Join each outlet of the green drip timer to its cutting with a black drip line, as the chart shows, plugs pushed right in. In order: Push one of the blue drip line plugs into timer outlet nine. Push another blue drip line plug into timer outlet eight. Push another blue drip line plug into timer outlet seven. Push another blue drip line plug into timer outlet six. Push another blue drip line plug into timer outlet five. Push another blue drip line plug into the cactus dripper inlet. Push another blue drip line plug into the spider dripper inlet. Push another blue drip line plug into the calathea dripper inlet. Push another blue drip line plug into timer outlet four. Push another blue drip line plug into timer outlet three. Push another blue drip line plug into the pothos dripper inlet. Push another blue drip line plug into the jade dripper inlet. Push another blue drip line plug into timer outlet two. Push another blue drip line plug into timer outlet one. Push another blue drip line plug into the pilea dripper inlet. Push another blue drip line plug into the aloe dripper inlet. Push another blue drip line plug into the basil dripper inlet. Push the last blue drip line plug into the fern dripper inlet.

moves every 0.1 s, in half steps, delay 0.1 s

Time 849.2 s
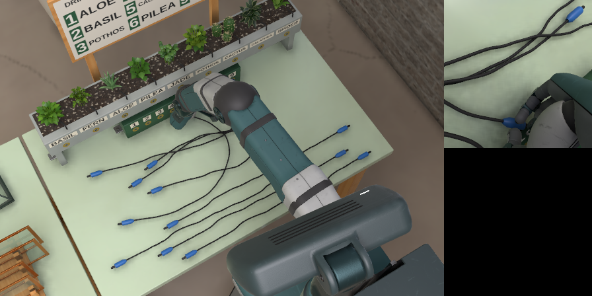C565 R473913471528572564432562460001t518535606i519558608m506543574e506786409

Rt500502500i500495500
Rt500503500i501495500
Rt500503500i501496500
R497498505t500503500
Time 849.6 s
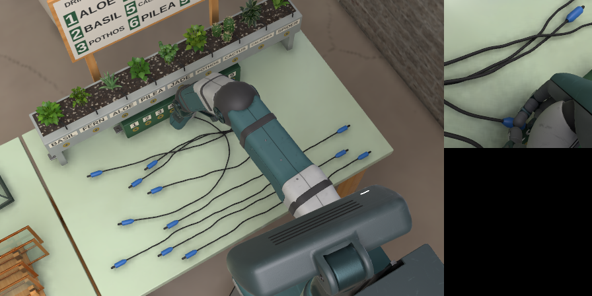C565 R473913471528572564432562460000t518536606i519553608m506543574e506786409

R494496513t500504500
R494496513t500504500
R495498511t500502499i500499499
R494500508t500502498i500497498m500500499
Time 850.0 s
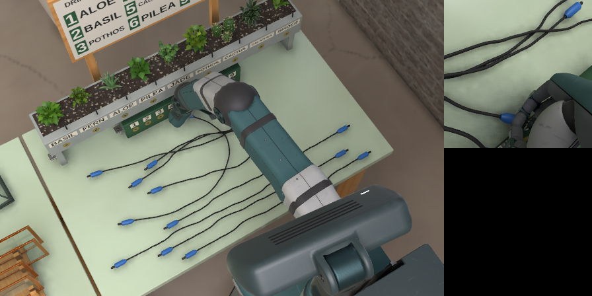C565 R472912473528572563432562460000t518540607i520552609m506543574e506787409

R493500506m500500497
R497496505
R501494507m500500497
R500498504m500500497
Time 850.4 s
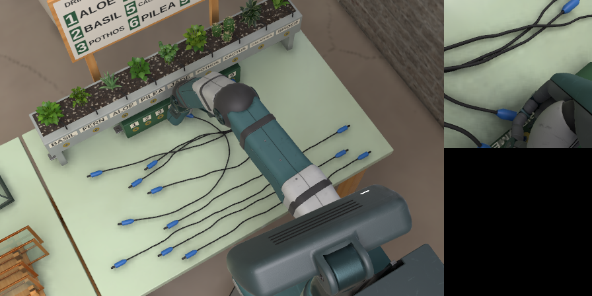C565 R472912475528572564432562460000t518540606i519551608m506543571e506788409

R497504501
R501504494500498500500m500501498
R505502489
R506500492
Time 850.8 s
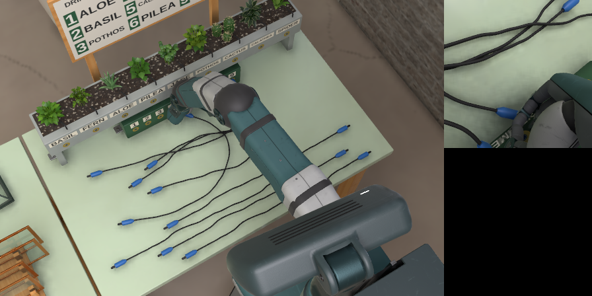C565 R471912475528572564432562460000t518540606i519551608m507543569e506788409

Rt500501499i500498499
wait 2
Rt500500499i500500499
Rt500495500i499507500m500500502
Rt500490501i498514500m500499505
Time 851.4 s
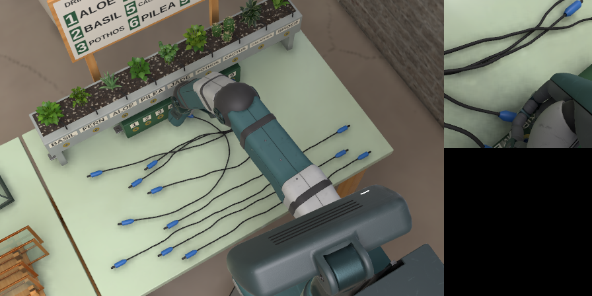C565 R472912474528572564432562460000t517539606i519551608m507544568e506787409

R500498496t500489501i498516500
R500486482500498500500t500491502
R498474466500496500500t500496500m500500502
R495466458500494500500i500501500
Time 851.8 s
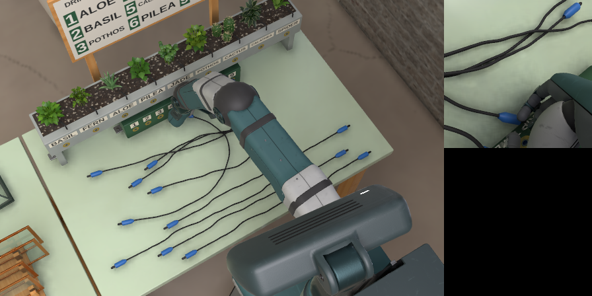C565 R472911471527572564433562459013t517527607i517567608m507543573e506782408

R495468458500494500500
R497480474i500499500
R500492491
hold
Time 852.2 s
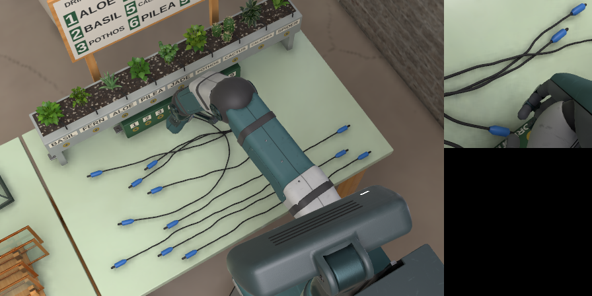C565 R471905465525572565434562457013t517527606i517567608m507543574e504776406

R500500500
R500498496t500505500i500495500
R505482476498506504500
R512464457498516508500
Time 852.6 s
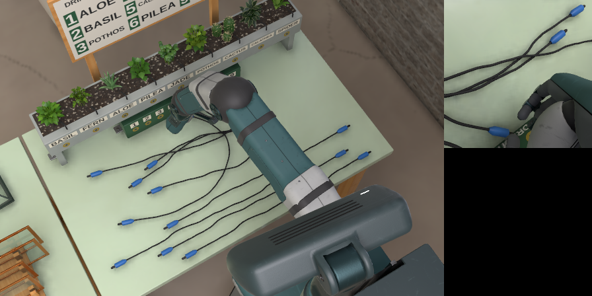C565 R471905464525572565434562457012t517528606i517566608m507543574e504775405

R520456452498532514500i500495500
R528460460496546518500t500501500i500495500
R535466472494556522500t500502500
R538472480494560526500t500503500i500497500
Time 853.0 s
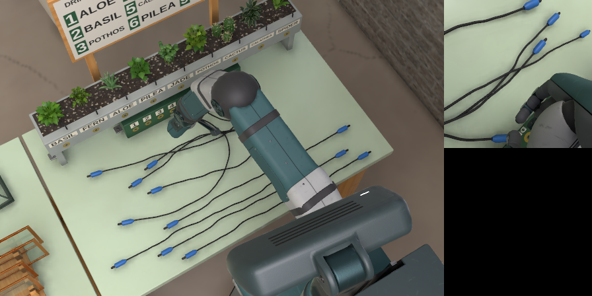C565 R475897455531575558421554472005t517532607i518560608m507543574e506763402

R538474485494562526500t500503500i500498500
R539478487492562527500t500503500
R542484491493562528500t500499499i500499499
R545490493493560528500t501503498i501495498m500500498
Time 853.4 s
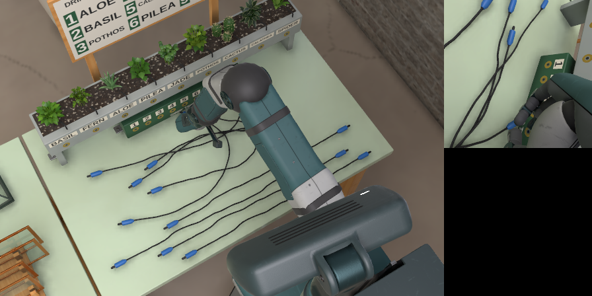C565 R484892450538585536407535514000t517535607i518557608m507543574e512754401

R549498494493560528500t500500499i500498499m499500500
R553508496493560528500t501504498i501496498m500500498
R555526500494554526500t500501501i500502501m500500501
R556542502496548522500
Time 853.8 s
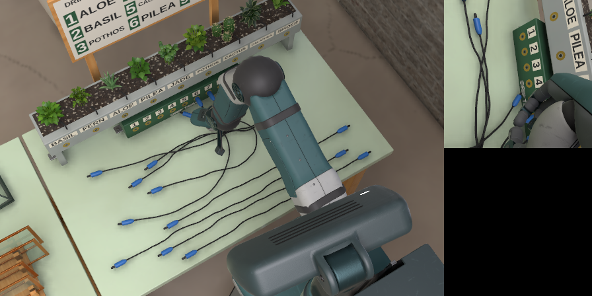C565 R493892448532593519415519548000t518537605i519554607m506543573e517753403

R556562504498540519500i499503502
R553576505498534514500
R546582506499526511500
R536580508501518507500
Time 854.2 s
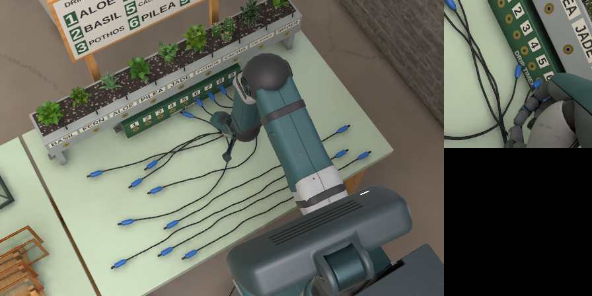C565 R505906448522597507433509574000t518537606i518556608m507543574e522767413

R526564506501510503500
R516544503500506500500
R508526502
R503518499
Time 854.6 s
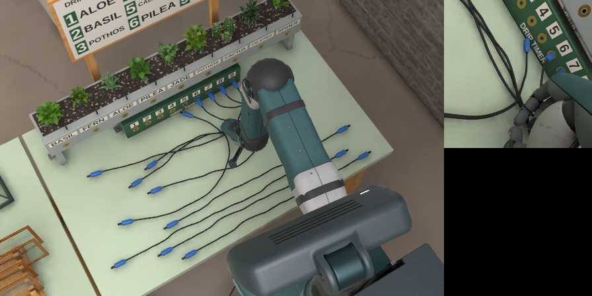C565 R509918449520598505438508578000t518537606i518557608m507543574e523777416

R491508496500498500500
R478502490499496502500
R466500484499494502500
R459500479499492502500
